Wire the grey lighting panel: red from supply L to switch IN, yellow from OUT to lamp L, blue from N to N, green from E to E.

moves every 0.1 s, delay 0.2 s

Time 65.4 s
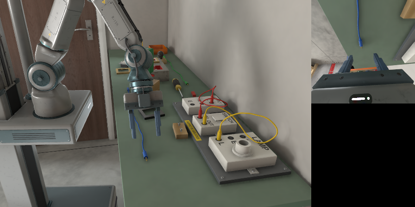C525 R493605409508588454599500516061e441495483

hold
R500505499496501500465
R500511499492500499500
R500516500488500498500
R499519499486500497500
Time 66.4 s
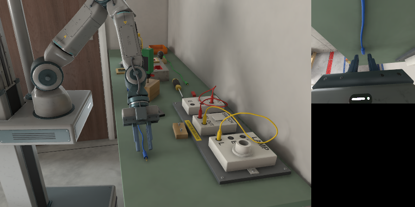C525 R492615409511574434599500517026e461511507

R499504500
hold
hold
R500500500500500500474
hold
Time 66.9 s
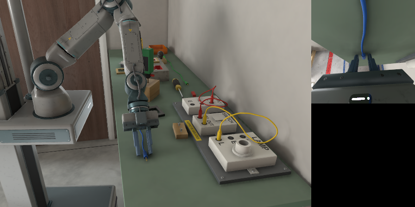C525 R492619409512571430599500517026e466519512

hold
hold
R500498499
R501489497
R501478494502501501500
R501471493507505501500
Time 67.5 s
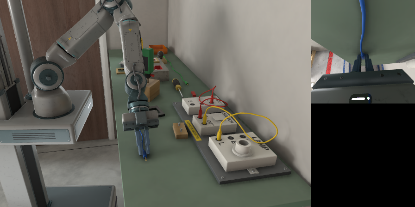C525 R492619408512571430599500517010e466519512

R501468491511509502500e462456450
R501469492514512502500e463464449
R501472493515513501500e469475455
R501473493515513500500e476485462
R501474492516512499500e483491469
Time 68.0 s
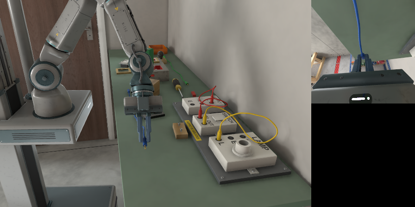C525 R492604405502581442600500503010e451502494

R501475491516512499500
R501476489516512498500
R502478487515513498500
R502479485515513497500
R503481482515512496500
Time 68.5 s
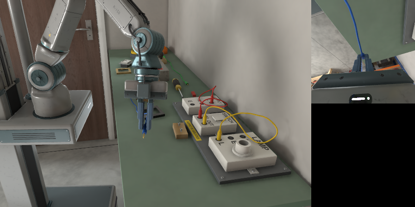C525 R493591400494594467598500481010e443497478

R503483480515512495500
R503486478514513495500
R504489477514513494500
R504491475514513493500
R504493474513512493500
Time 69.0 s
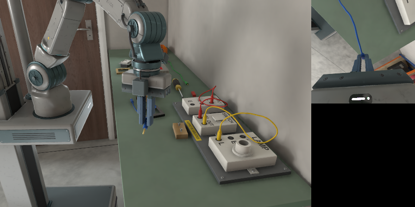C525 R494582390497600494591500458010e445502464

R504496474513512492500
R505498474513513491500
R505499473512513491500
R505500473512513491500
R506501474512512490500
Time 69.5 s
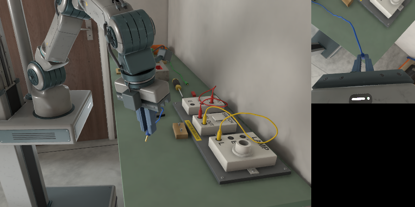C525 R496579377513598516579500438010e447511446

R506501474511512489500
R508501475510513488500
R510500477510513488500
R514499479510513488500
R518498482509513487500
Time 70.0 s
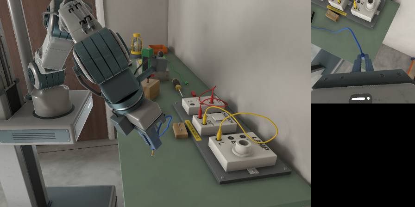C525 R500580363536589529563500422010e443524428

R524496492508513487500
R528494502507512487500
R535492518505509491500e507486516
R538491531503506494500e513480525
R539490541
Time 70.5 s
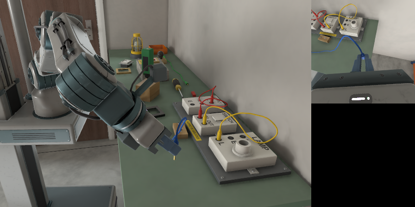C525 R509579358559575530546500411010e440530421

R536490544
R534490545
R533490547
R532491547
R533493547
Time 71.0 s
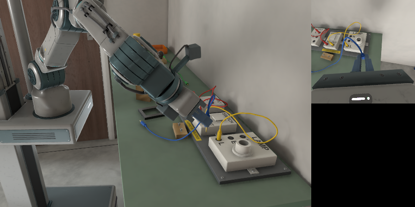C525 R531573379565570529541500409010e446519435

R534498546
R535505544
R534515541
R534525537
R532535530
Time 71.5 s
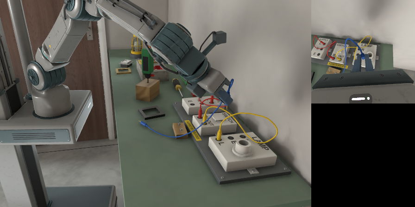C525 R549573403565571529541499409010e452514448

R529541523e523519506
R524544516
R520541512500500500500
R513531507
R508520504
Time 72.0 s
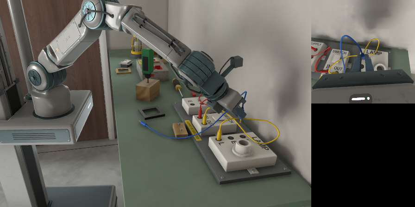C525 R564592415565571529541499409010e462521452

R504509502
hold
hold
hold
hold
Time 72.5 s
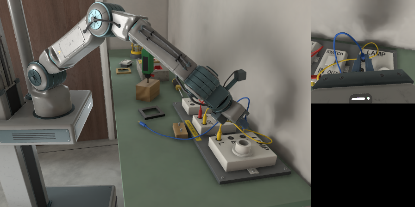C525 R568600417565571529541500409010e466526451

hold
hold
R500503501501500501500
R501506502501500503500
R501508501
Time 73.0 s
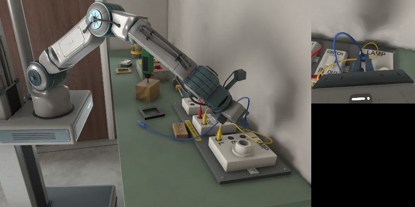C525 R568600417565571529541500409010e466526451

R500508501
R499509500
R500509500
R500506500
hold
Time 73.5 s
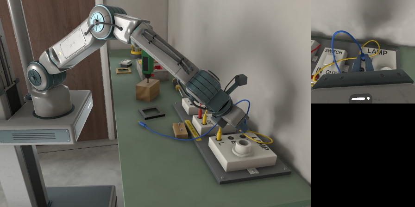C525 R568604417563572530541501409010e467528451

hold
hold
hold
hold
R499505500
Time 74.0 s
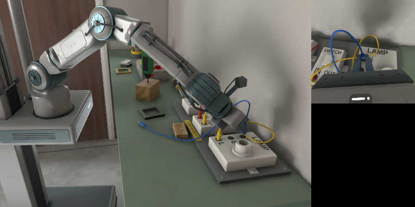C525 R568605417563572530541501409010e467529450

R499508500
R499507500
hold
hold
hold
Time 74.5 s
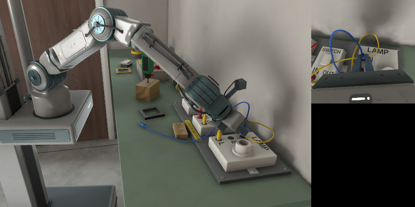C525 R568606417563571530541501409010e467529450

R499504500
hold
R499504500
R499504500500500501514
hold
hold
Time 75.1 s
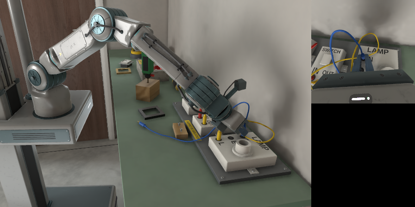C525 R568607417564571530541501409010e467530450

hold
hold
R501502500
R501504500
R504503502
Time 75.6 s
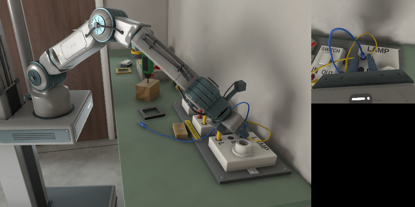C525 R568608417563572530541501409024e468530450

R507501504
R509500505
R509500505
R510499505
R509499505
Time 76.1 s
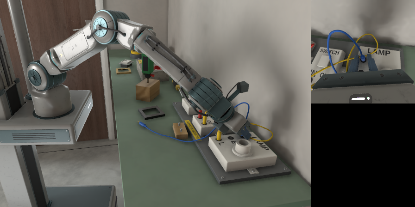C525 R570609418563572530541502409024e469532450

R506493503
R502485500
R496481498
R492484496500500500492
R490489495
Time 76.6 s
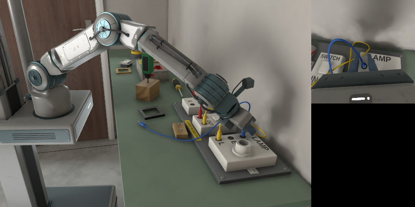C525 R574606420563572530541502409024e470533451

R491494495
R495497497
hold
hold
hold
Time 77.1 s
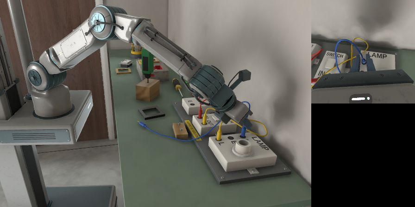C525 R570600418563572530541502409016e467528451

hold
R500501501499500500484
hold
R500504501
R500507500
R500511500
R500514500
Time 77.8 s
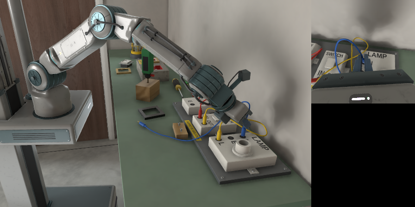C525 R570601418563572529541500409007e467528451

R500515500500500502500
R500517500
R500518500
hold
R500518501499500504500
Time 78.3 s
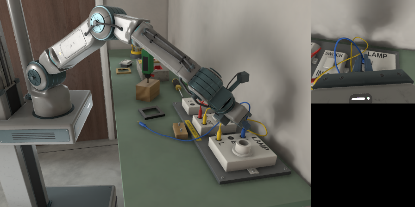C525 R570602418564571529541500409007e468529451

hold
hold
R500513500501500502500e505505503
R500508500e503503503
R500503500
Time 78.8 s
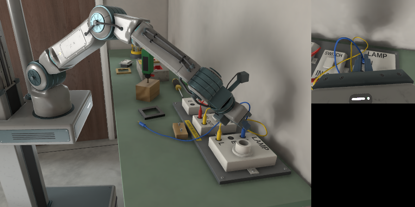C525 R570602418564572528541499409007e467529451

R500499501500500502500
hold
R500498501
hold
hold
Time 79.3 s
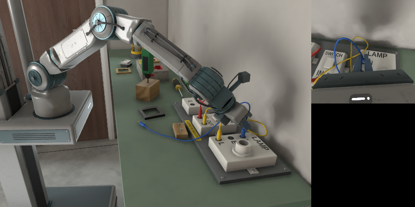C525 R570602418563572529541501409007e468529452

hold
hold
R500497501
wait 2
R499497500
hold
R499497500500500499511
hold
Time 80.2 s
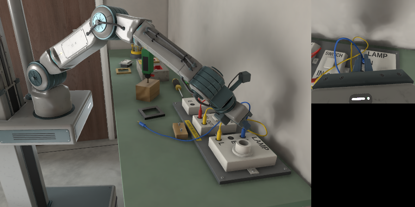C525 R570602418562573529541501409007e468529452

hold
hold
hold
hold
R500500500
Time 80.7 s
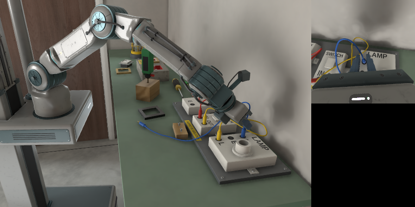C525 R570601418563572529541501409018e468528452

hold
R500501500
R500502499
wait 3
R493489498
R485478495
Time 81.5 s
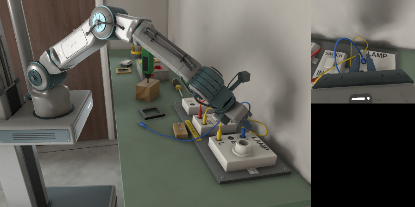C525 R570601418563572529541501409018e468529452

R475466492498503502500
R470463492497507506503
R469463495496511510500
R471468496496513512505
R473471497496514513500
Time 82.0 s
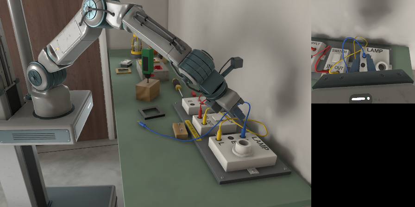C525 R561589415562575525537500407021e461518455

R472473498497515514506
R470474501498515514500
R468478504498514515506
R467485510499514515500e492487527
R466491516499515515505e491488528
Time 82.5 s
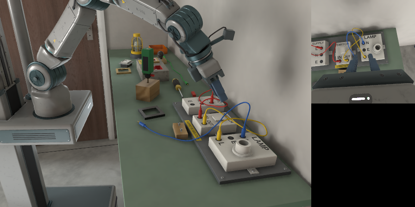C525 R546574415547588506512501401032e454506469

R467498522500515514500e491490526
R468504524501514515506
R471510526502514515500
R474513527503514515505
R475516528504515514500
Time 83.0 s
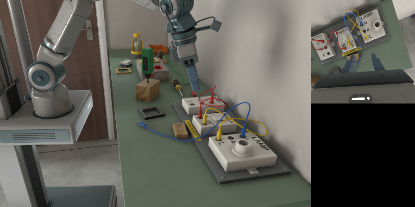C525 R529570423524597497486500401049e449500482

R476518526504515514506
R475519525505514514500
R475520524506514513500
R475521523506514513500
R475522521507515513500
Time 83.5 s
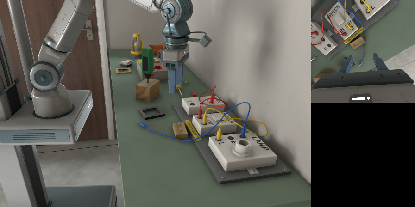C525 R516578437499600501460500408060e449500490

R476523520508515512500
R475523518508514511500
R475524516509514511500
R475525515509514511500e512508499
R475528514509514510500e512509499
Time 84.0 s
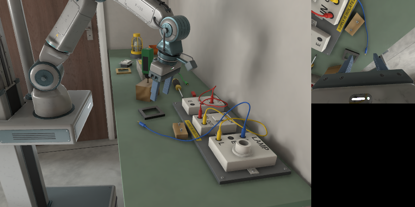C525 R503589448480597516437500422060e452502492

R475528514509512508500
R479523510506508505500
R485517506
R492509504
R497503502500500500500
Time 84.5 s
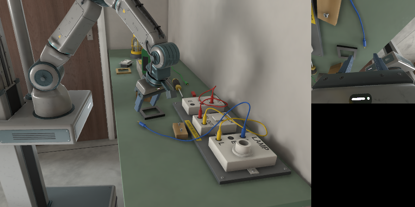C525 R490603456471589536422500438060e456506490

hold
hold
R500504499503500503466
R500510499507500505500
R500516498510499508500
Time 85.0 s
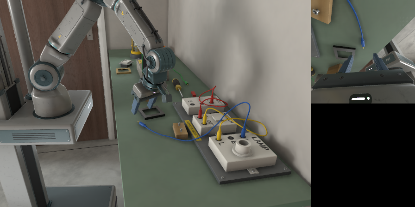C525 R488605457471588537421500438060e456505491

R500518498511499509500
R500519499511499510500
R500520499510499509500
R500519499507499506500
R500517500504500503500
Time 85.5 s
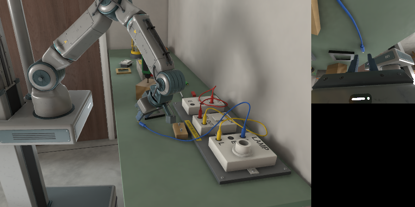C525 R488613456460577550422500437026e468517483

R499510500
hold
R500500500
hold
hold
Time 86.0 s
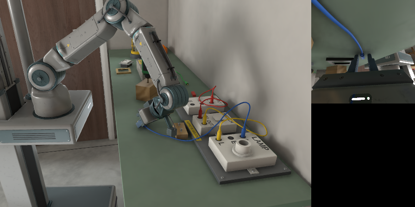C525 R488619456455570555422500437026e473524479

hold
R500500500500500500474
hold
hold
hold
R500493500
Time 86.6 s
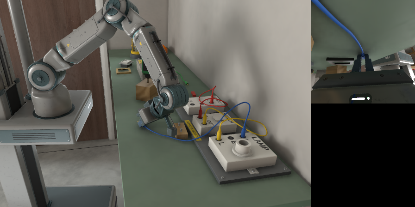C525 R488619456455570555422500437010e473524479

R501482501500500499500
R503468501498497497500e486481510
R503457501494493495500e478472517
R504453502492490492500e471467520
R503454502490489490500
R503457501490488489500
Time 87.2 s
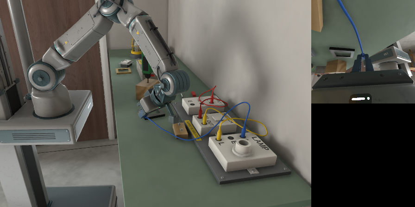C525 R489610456456573552424501435010e468516483

R503458501490488489500
R503458501491487489500
R503458501492487488500
R503457501492487487500
R504457501493488487500
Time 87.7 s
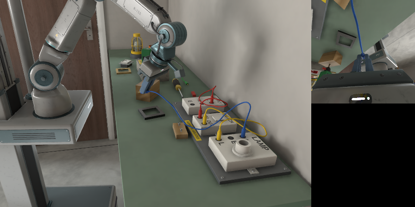C525 R491585457463589527441500419010e449500492

R505458502493488486500
R508459503494488486500
R513461505495487486500
R520464507495487486500
R527472510496487486500
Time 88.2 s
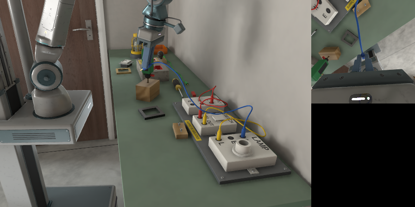C525 R494563458482598508461500408010e427490492

R533481514497488485500
R537492515497488485500
R539502516498488485500
R539510516499487484500
R538516515499487484500
